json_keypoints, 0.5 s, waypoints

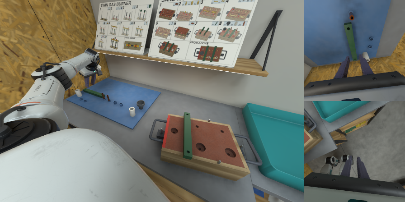R 330 -300 198, 0 1 -100, -26 -97 -1, 20. L 291 881 105, -17 49 -86, -95 -31 1, 39. Base. Head 45 38. Camera 132 61 478, 56 55 -61, 70 -71 0
{"right": {"points": [329.9, -300.3, 318.4, 335.3, -280.4, 198.6, 325.0, -319.0, 198.3]}, "left": {"points": [311.3, 822.9, 207.4, 262.7, 872.2, 105.1, 318.6, 890.7, 104.4]}, "base": [0.0, 0.0, 0.000], "head": [0.779, 0.660]}

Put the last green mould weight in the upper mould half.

{"right": {"points": [329.8, -300.5, 318.2, 335.1, -280.5, 198.3, 324.7, -319.1, 198.1]}, "left": {"points": [311.5, 828.8, 206.0, 262.7, 879.7, 104.6, 318.4, 898.6, 104.3]}}
